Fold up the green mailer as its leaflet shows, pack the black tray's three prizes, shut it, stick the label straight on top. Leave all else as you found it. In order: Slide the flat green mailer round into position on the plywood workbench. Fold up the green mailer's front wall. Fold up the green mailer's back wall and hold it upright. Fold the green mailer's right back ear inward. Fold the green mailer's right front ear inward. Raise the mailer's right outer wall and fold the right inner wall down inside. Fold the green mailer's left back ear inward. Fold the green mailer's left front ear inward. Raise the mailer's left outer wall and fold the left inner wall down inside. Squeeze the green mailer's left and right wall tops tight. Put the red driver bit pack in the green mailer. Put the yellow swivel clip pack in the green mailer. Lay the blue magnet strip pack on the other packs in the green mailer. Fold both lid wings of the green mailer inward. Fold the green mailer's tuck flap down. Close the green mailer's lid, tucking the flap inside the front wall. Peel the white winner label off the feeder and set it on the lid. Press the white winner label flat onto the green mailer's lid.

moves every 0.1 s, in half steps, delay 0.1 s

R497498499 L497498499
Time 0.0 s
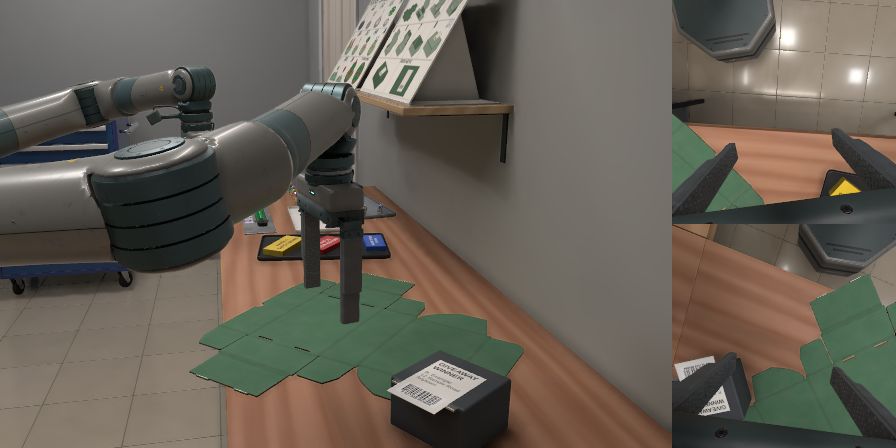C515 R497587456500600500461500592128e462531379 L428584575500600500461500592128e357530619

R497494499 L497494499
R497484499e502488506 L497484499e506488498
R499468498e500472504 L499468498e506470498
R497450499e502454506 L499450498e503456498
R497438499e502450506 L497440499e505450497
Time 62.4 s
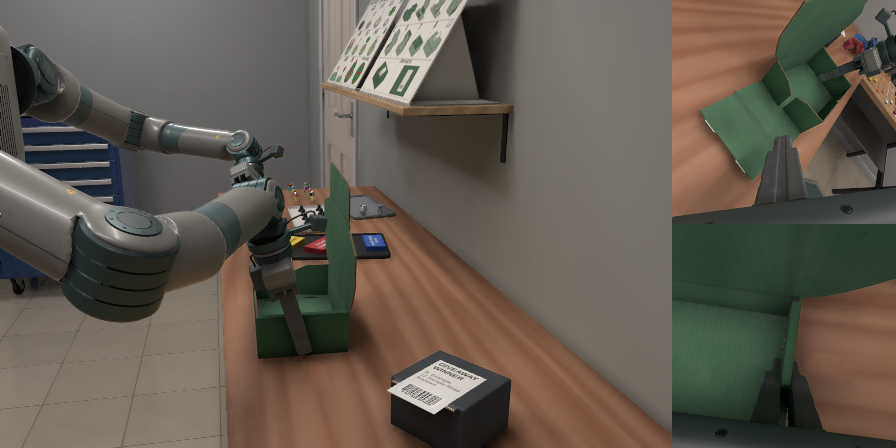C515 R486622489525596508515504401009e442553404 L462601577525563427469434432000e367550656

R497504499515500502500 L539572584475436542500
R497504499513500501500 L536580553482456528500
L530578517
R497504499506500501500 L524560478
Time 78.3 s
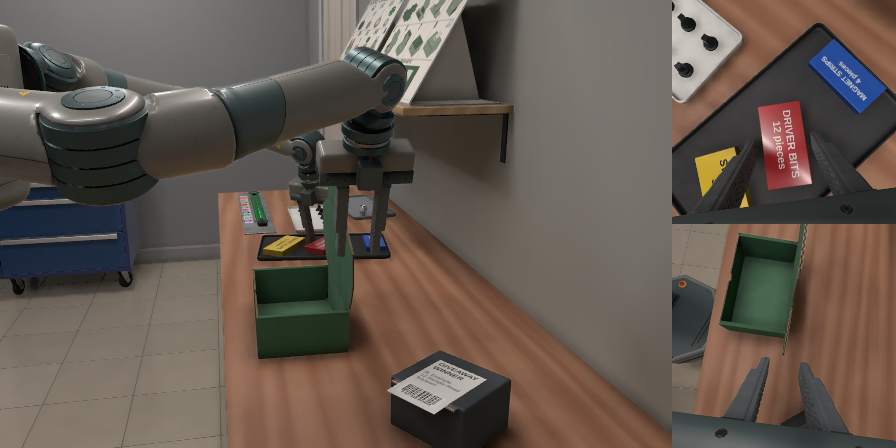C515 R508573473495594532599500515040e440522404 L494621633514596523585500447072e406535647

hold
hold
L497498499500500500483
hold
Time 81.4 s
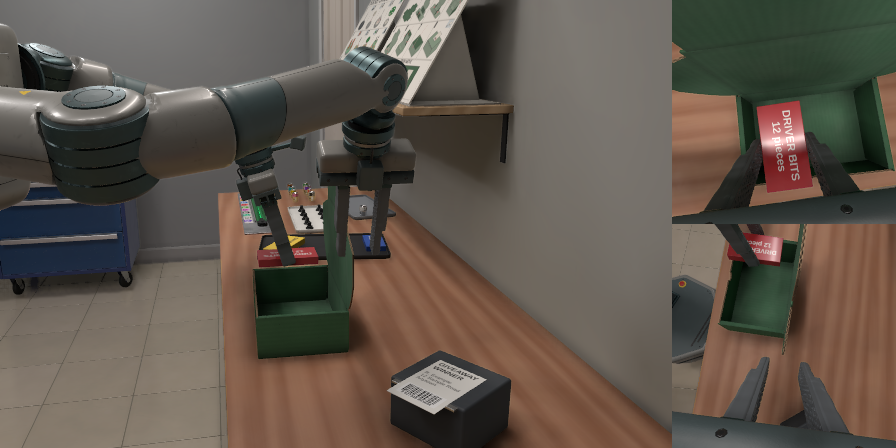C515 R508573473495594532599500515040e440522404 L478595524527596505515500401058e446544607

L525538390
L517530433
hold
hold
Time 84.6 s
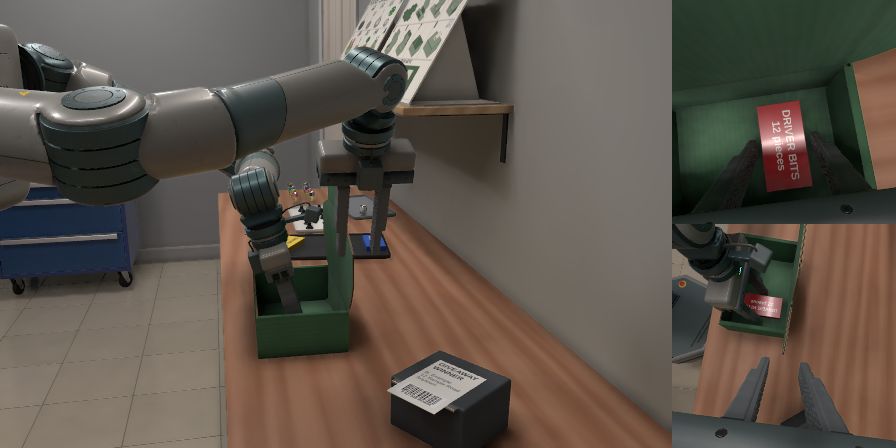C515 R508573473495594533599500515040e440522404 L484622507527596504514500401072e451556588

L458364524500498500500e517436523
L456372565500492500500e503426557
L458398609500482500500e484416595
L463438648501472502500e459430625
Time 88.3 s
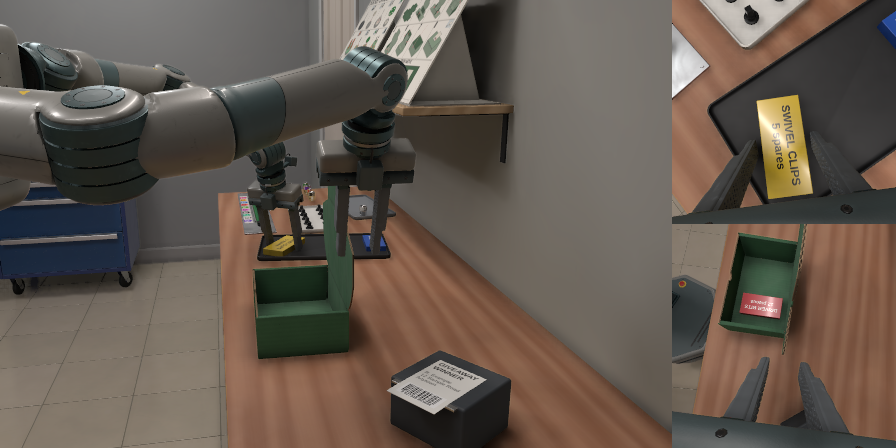C515 R508573473495594532599500515040e440522404 L468622632511596525591500460072e393523654

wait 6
L498496497
hold
hold
hold
L497488499
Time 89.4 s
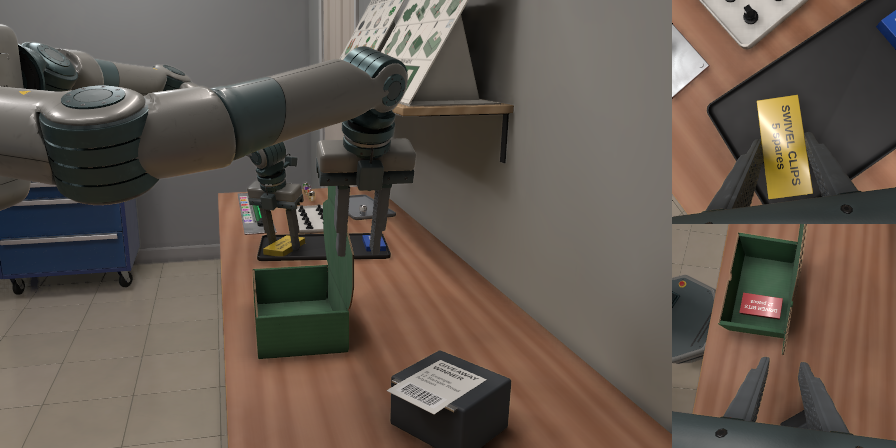C515 R508573473495594532599500515040e440522404 L468622631511596525591500460055e393523654

L499476498
L498450494
L497426481500502500500
L497408443500516500500
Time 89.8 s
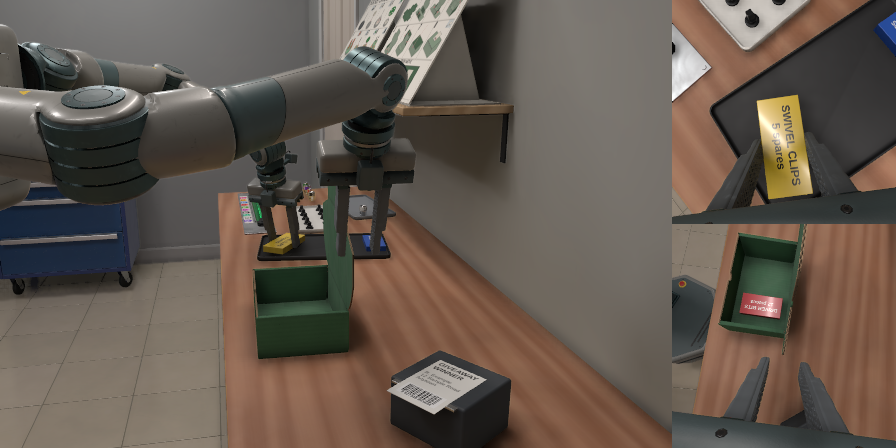C515 R508573473495594532599500515040e440522404 L468619631511596525591500460055e392522654

L497402402500530500500
L498418362500546500500
L499436340500556500500e555518479
L500450327500562500500
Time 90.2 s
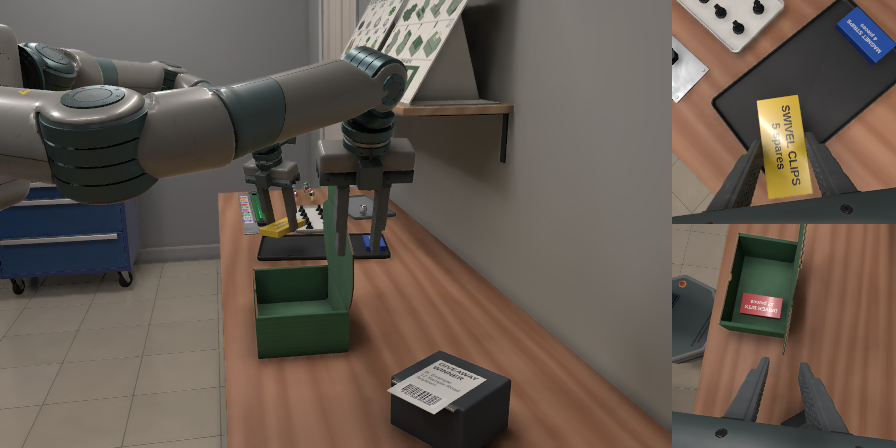C515 R508573473495594532599500515040e440522404 L468605619515596524585500448055e393520654

L500458323500562500500
L503462321500564500500
L507468320500564500500
L515474318500564500500
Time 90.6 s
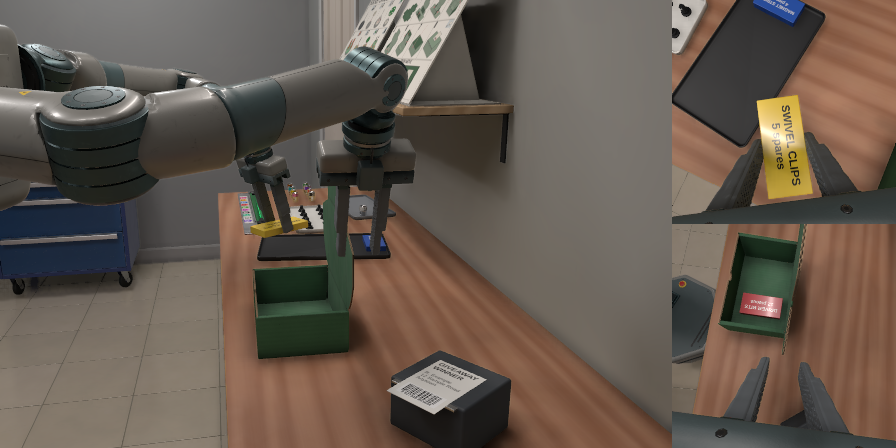C515 R508573473495594532599501515040e440522404 L468598591522596518563500422055e405525649

L522478318500562500500
L527484318500562500500e625542398
L530488318500558500500e623536387
L531500320500542500500e620538372
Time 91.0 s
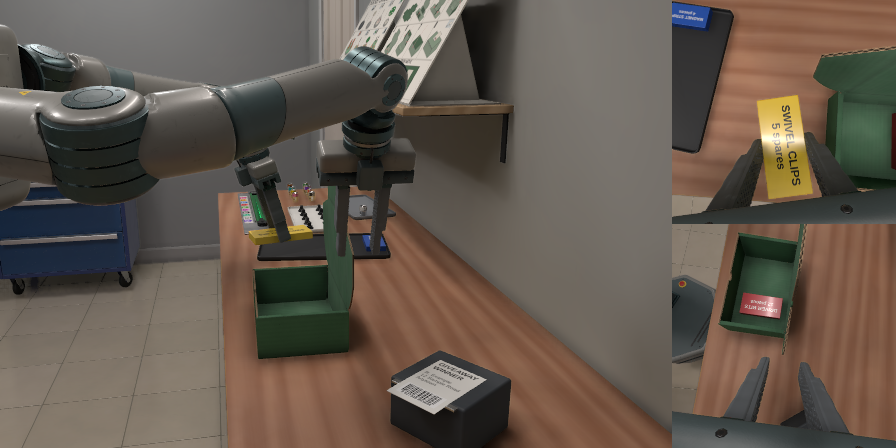C515 R508573473495594532599500515040e440522404 L472595563526596510533500405055e424533636

L532512329e612540363
L530528356e588544374
L527536389
L517530430
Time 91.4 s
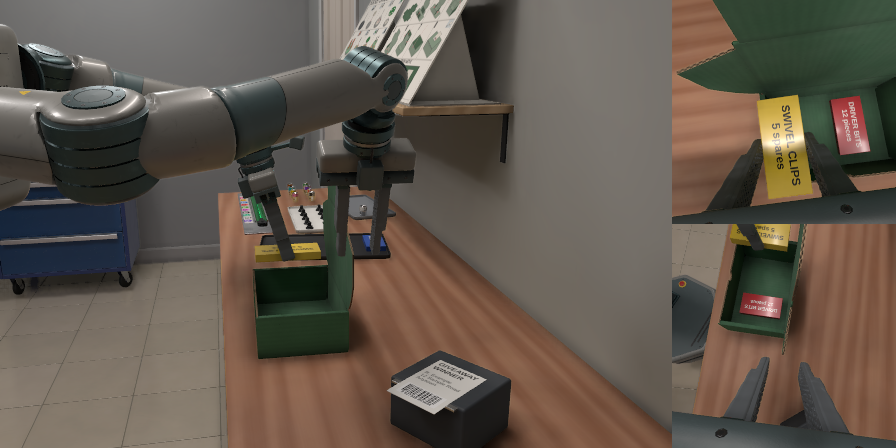C515 R508573473495594532599500515040e440522404 L477597536527596505515501401055e442539615

hold
L501506487
hold
hold
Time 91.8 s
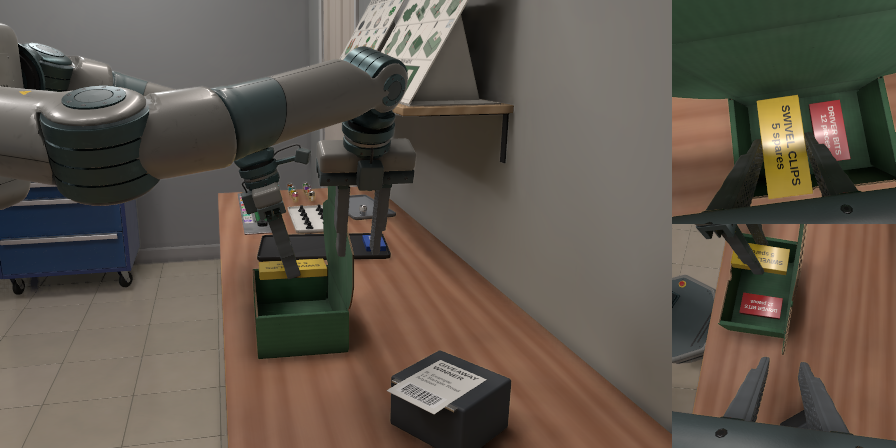C515 R508573473495594532599500515040e440522404 L480601527527596505515501401055e447543607

hold
L501532497499500498500
L505566497
L505594497
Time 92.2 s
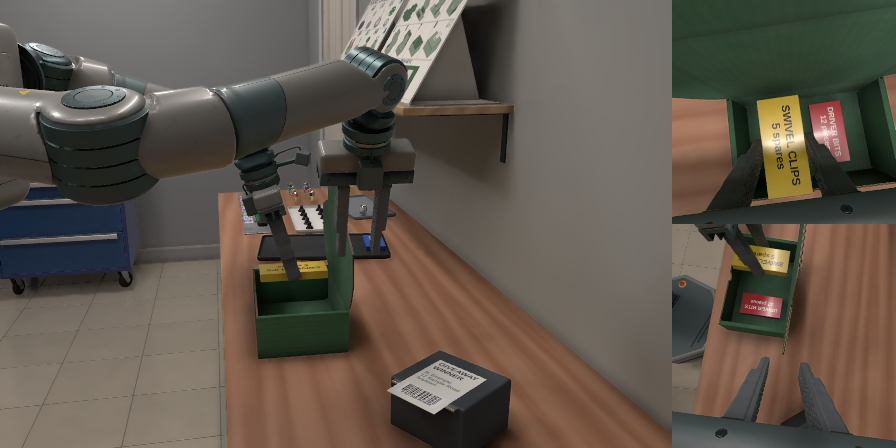C515 R508573473495594532599500515040e440522404 L480603527528596504515500401055e446543607

L506598498
L503584501500502500500
L500562500
L497538499
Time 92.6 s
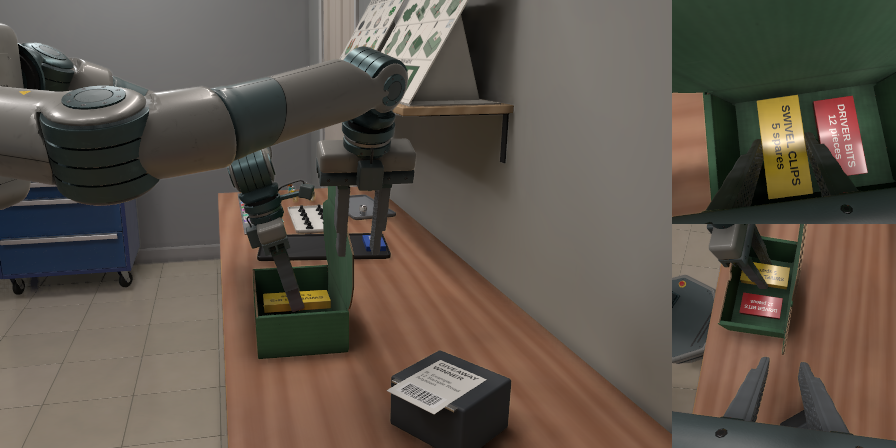C515 R508573473495594532599500515040e440522404 L481618527527596504515500401055e444551607

L497522499
hold
L498504497500500500515
hold
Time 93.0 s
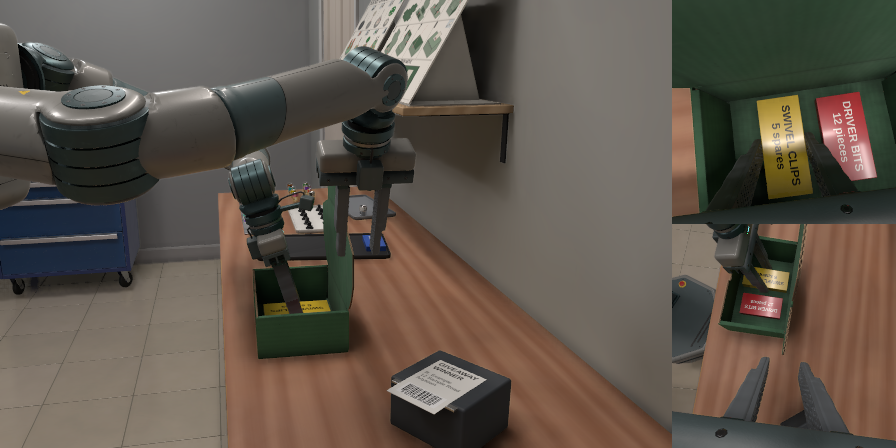C515 R508573473495594532599500515040e440522404 L481622527528596504514500401055e442553607

hold
hold
L497496499
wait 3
L489464497e510480501
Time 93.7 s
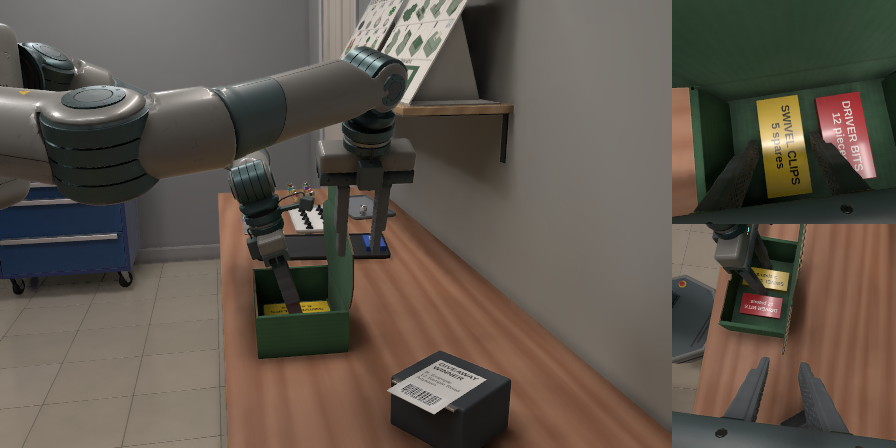C515 R508573473495594532599500515040e440522404 L481622527527596504514500401070e442554607

L478428499
L466382510
L455360530500498500494
L451372576502488499500
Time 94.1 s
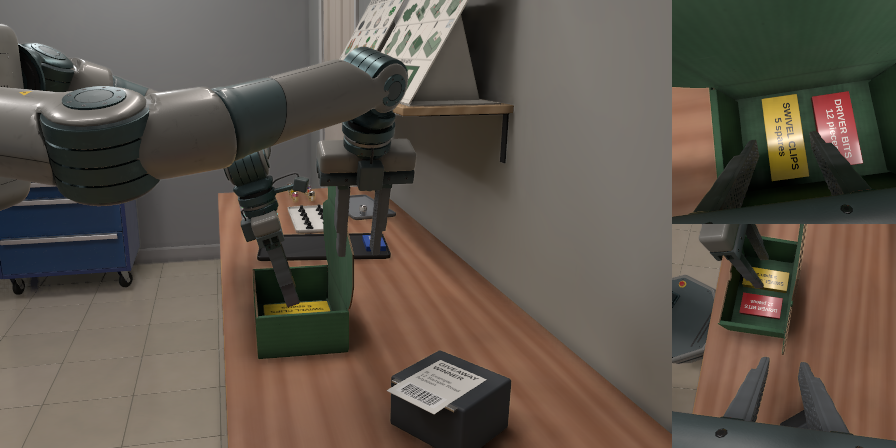C515 R508573473495594532599501515040e440522404 L478611528528596504514500401070e444549608

L453404624505474497500e453436594
L459444663507458496500e426446611
L465474685510446494500e411454613
L475492693510438494500
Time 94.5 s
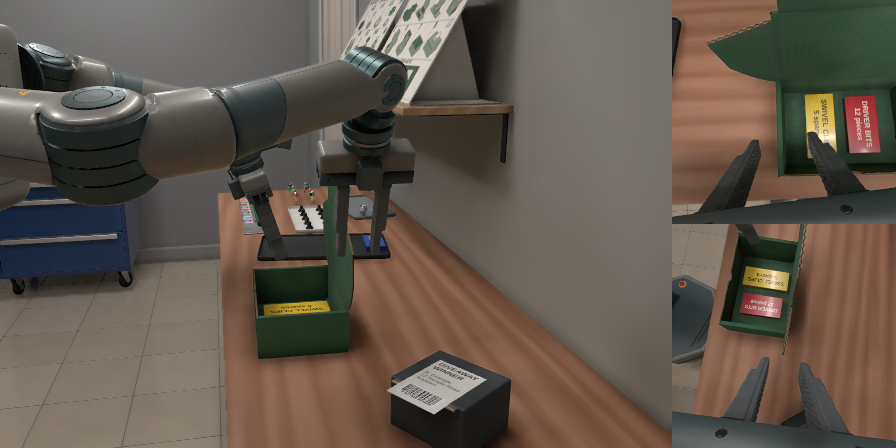C515 R508573473495594533599500515040e440522404 L471596547529595510528501404064e438539621

L490502693512434493500
L519510687512432493500
L551516678514432491500
L585522661514432491500
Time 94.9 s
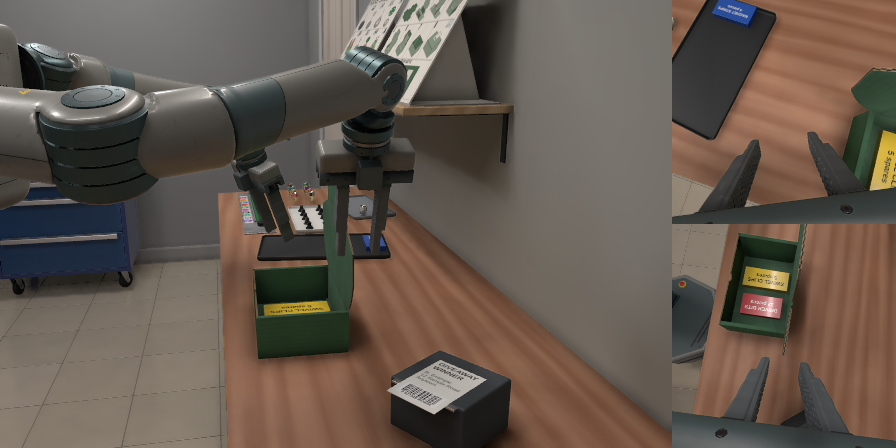C515 R508573473495594532599500515040e440522404 L471597577526593525561504420064e422533637

L611526645512434490500e509502492
L628528635512434490500
L635530628512434490500
L636528625512432490500
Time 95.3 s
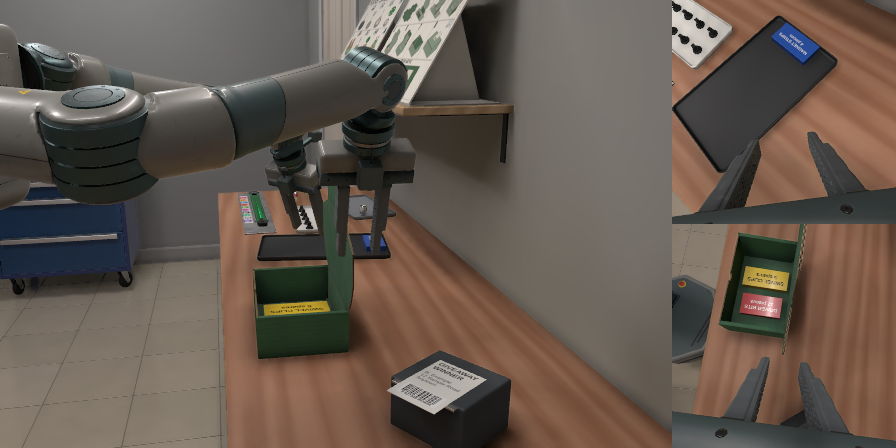C515 R508573473495594532599500515040e440522404 L489602601518590539585505448064e420533639

L635528621512434490500
L624526611512438490500
L613524601512444490500
L603522589511452491500
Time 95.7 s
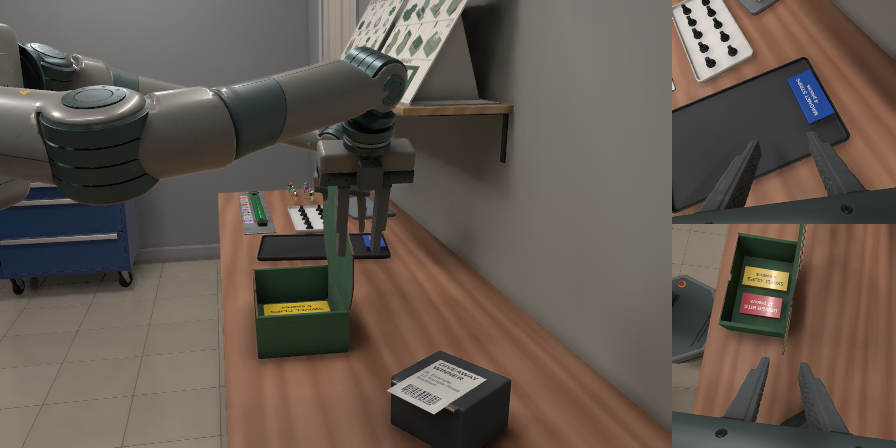C515 R508573473495594532599500515040e440522404 L510607620505587548598504483064e430537630

L595520580509464492500
L578516564507476493500
L552508541
hold
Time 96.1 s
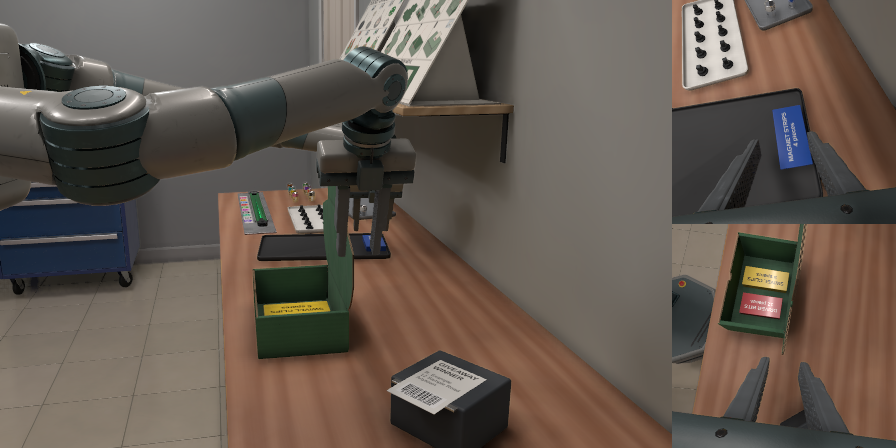C515 R508573473495594532599500515040e440522404 L524611633497585552600501504064e442539616

hold
L502496499502500499500
hold
hold
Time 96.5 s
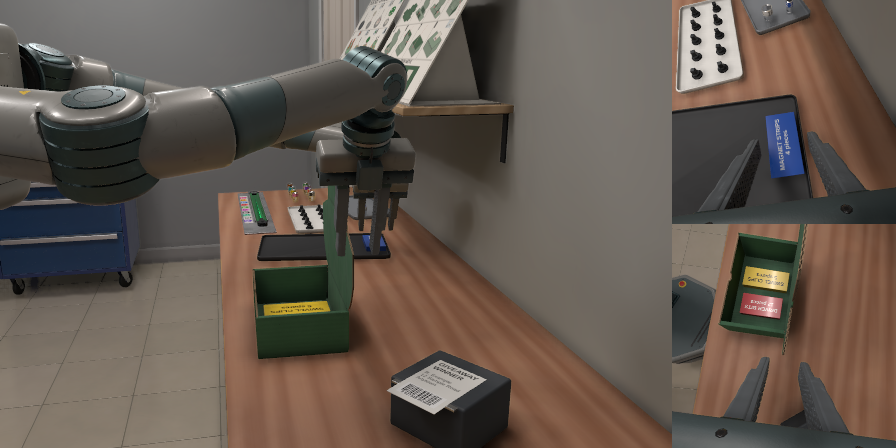C515 R508573473495594532599500515040e440522404 L526611635497585553600500505064e444539613

hold
L494516502
L491534508499500498500
L490552511
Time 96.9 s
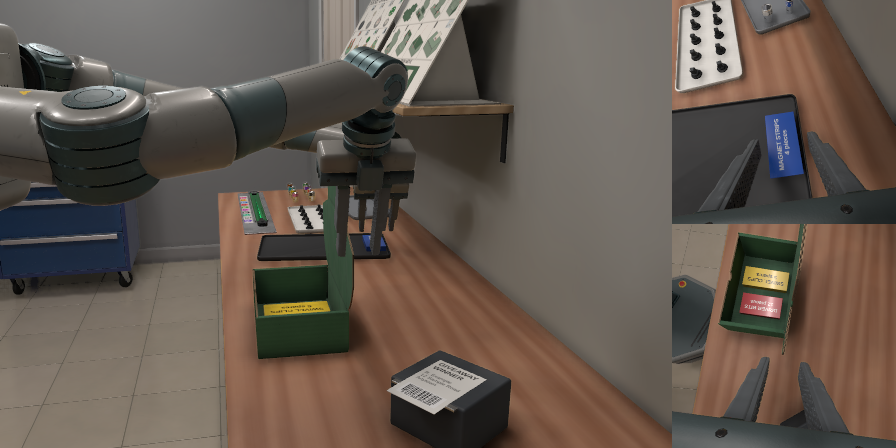C515 R508573473495594532599500515040e440522404 L526612635497585553600500505064e445540612

L493554511
L495542508
L498526504
hold
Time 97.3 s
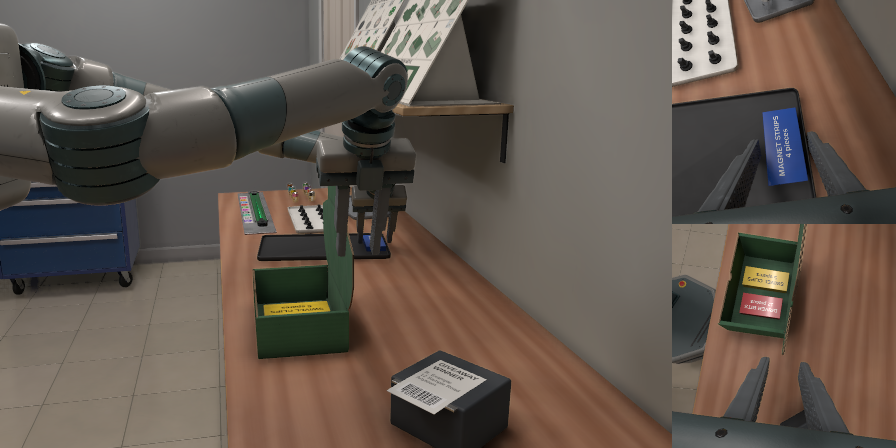C515 R508573473495594532599500515040e440522404 L526620637498585553600500505064e444543611

hold
hold
L496496498500500500483
hold
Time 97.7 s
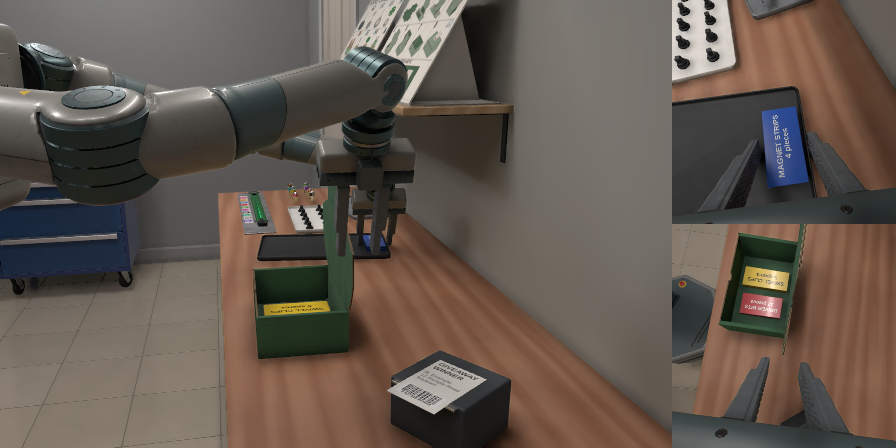C515 R508573473495594532599500515040e440522404 L526622637498585553600500505064e444544610

hold
hold
hold
L496496498500498500504
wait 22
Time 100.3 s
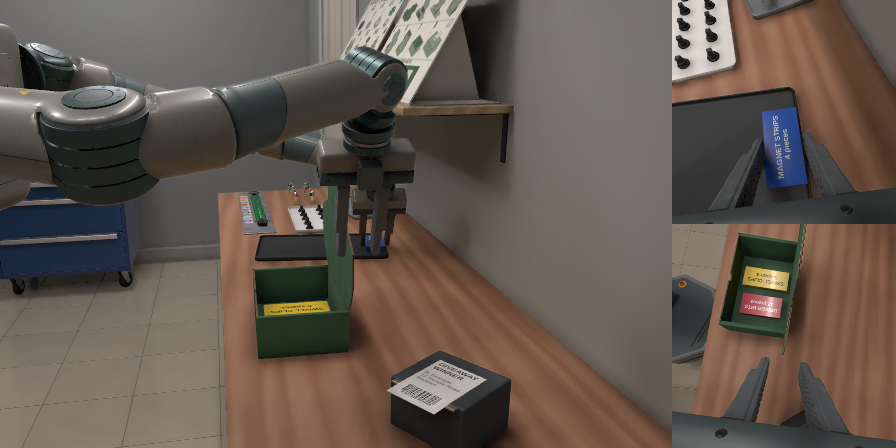C515 R508573473495594532599500515040e440522404 L526622637497585553600500505052e444544610

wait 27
L494496499
hold
hold
hold
L496496498500500500512
hold
hold
hold
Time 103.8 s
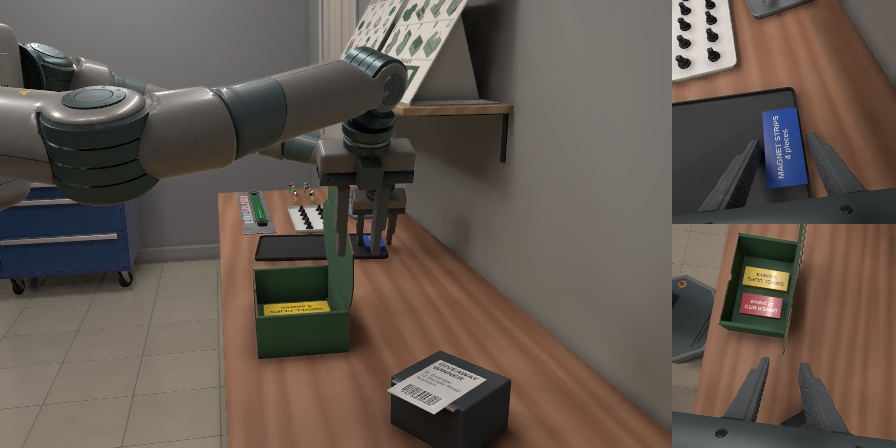C515 R508573473495594532599500515040e440522404 L526622637497585553600500505064e444544610

L496492498
L496486498
L496480498
L497476499
L497476499500504500540
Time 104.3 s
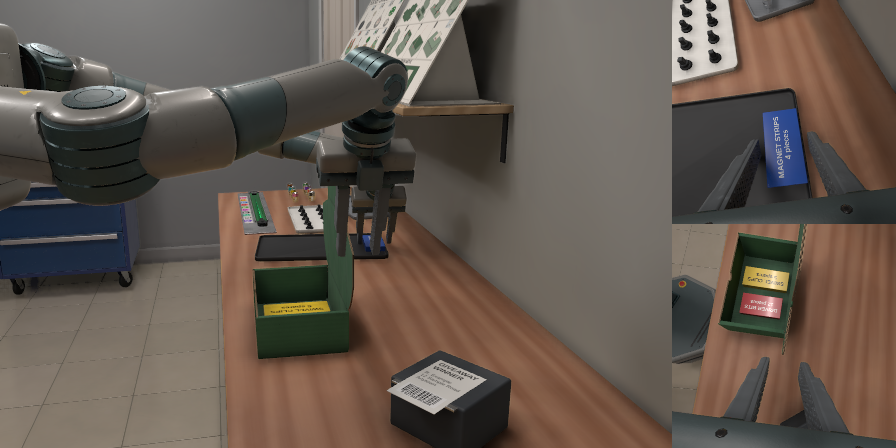C515 R508573473495594532599500515040e440522404 L526620637497585553600500505064e444544611

L497474499500514500540
L499474498498534501540
L500474500496558505512
L498476501494578506500
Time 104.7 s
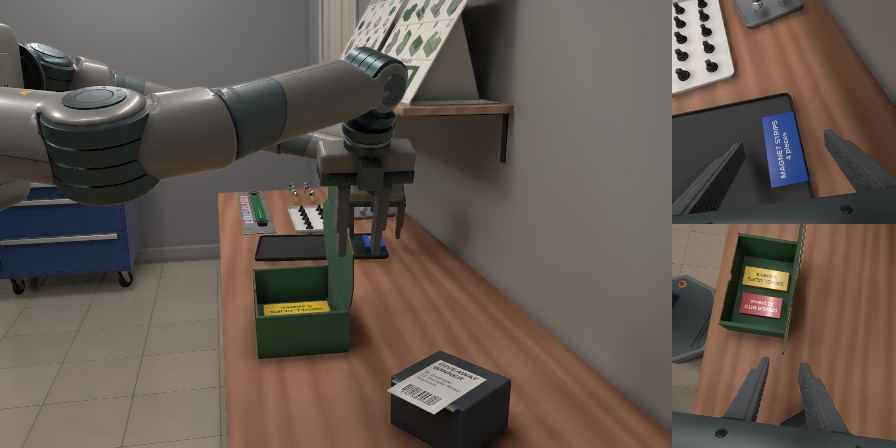C515 R508573473495594533599501515040e440522404 L526616637503585552600500495114e442542615

L497476499493590507500
L493478497492594505500
L492480495492596505500
L490484495492596505500
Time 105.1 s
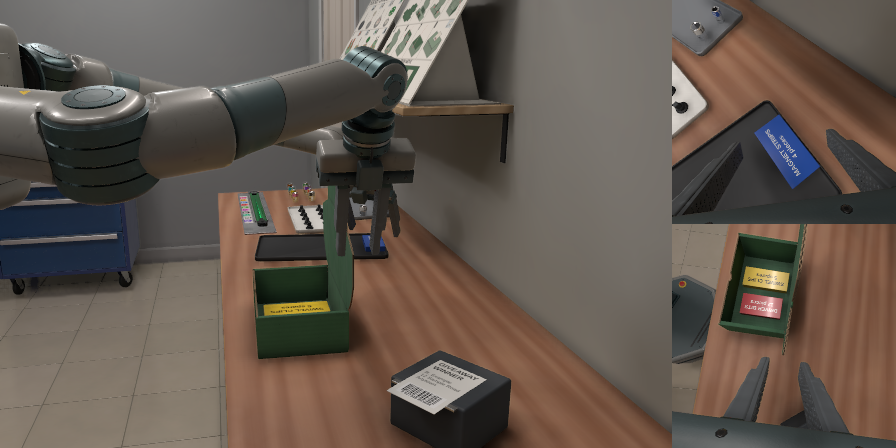C515 R508573473495594533599500515040e440522404 L526613638523587543586503449114e431538629

L488486496492598505500e431466563
L486486497492598505500e437466554
L482486497492596505500
L481486496493590504500
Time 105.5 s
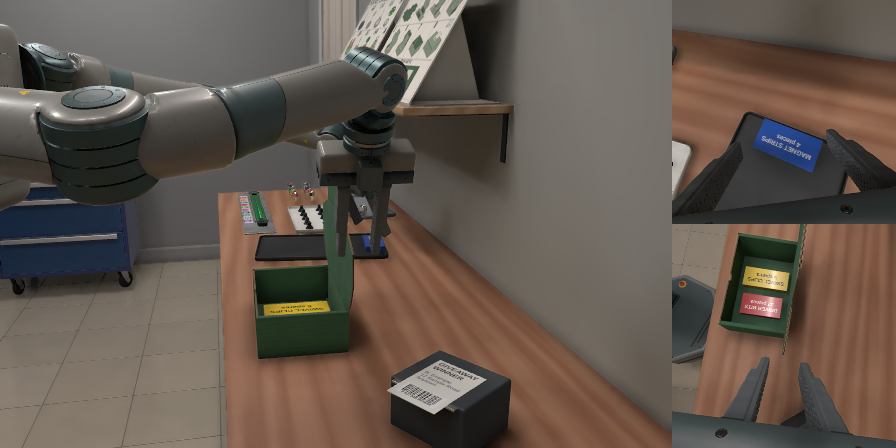C515 R508573473495594533599500515040e440522404 L524612637537590522547502412114e419533640

L483488496495578503500
L486490497497560502500
hold
hold
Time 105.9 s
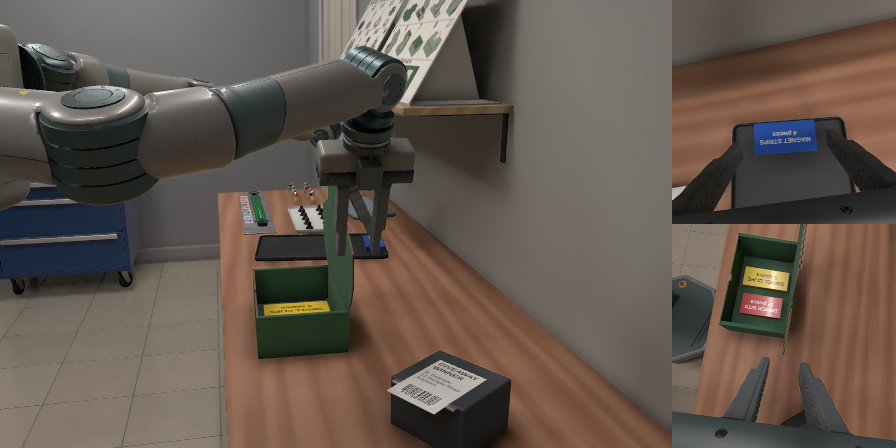C515 R508573473495594532599500515040e440522404 L522610637541591503508500400114e412529645

hold
hold
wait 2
L509520499
L521542499
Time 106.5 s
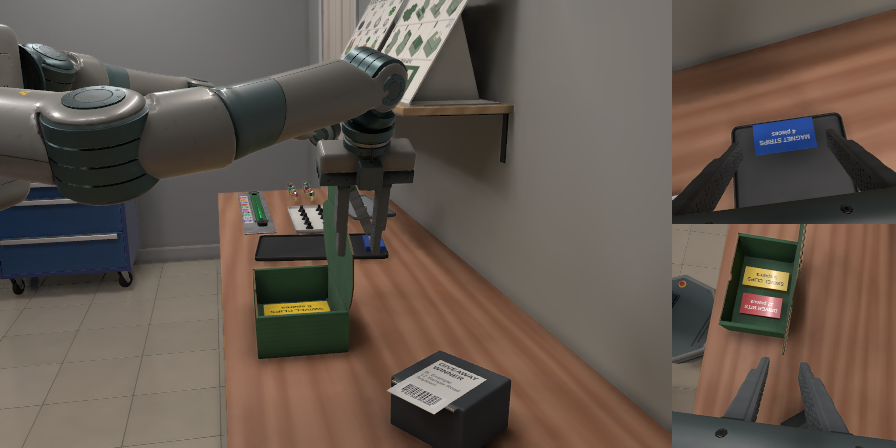C515 R508573473495594532599500515040e440522404 L522610637541591501504500400114e411529645

L522558498
L518560498
L507544500
L502526499
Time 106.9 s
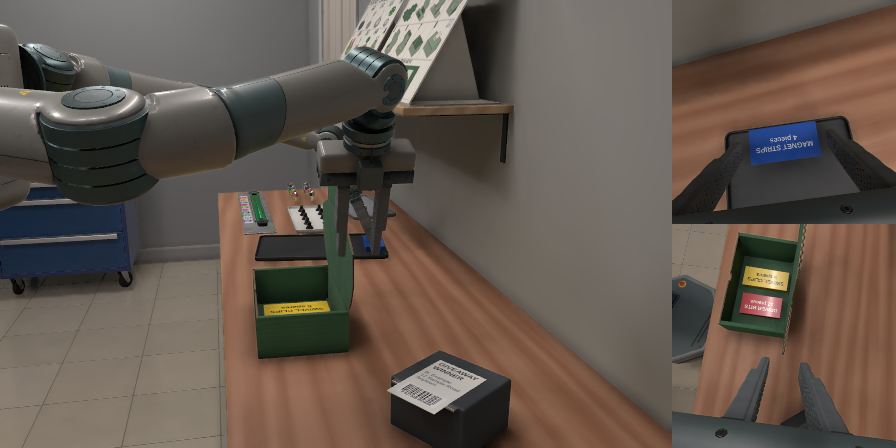C515 R508574473495594532599500515040e440522404 L525618637541591501504500400114e415533642

hold
L497502499
hold
L499498498500500500483
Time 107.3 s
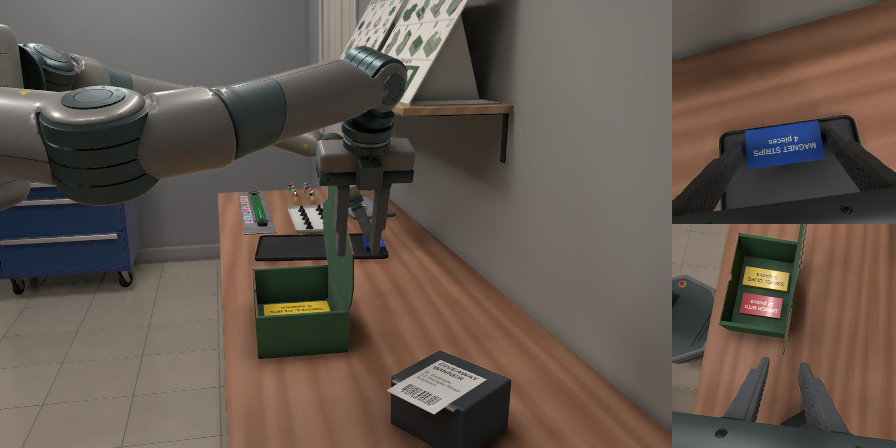C515 R508573473495594532599500515040e440522404 L525622637541591501504500400114e416535641

hold
hold
L496496498
hold
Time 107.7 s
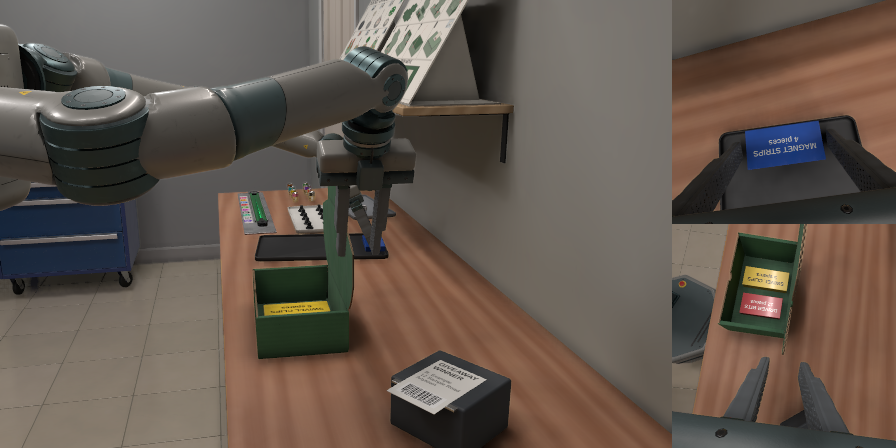C515 R508573473495594532599500515040e440522404 L526622637541591501504500400114e416535641

hold
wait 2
L497490499
L496478498
L491448494
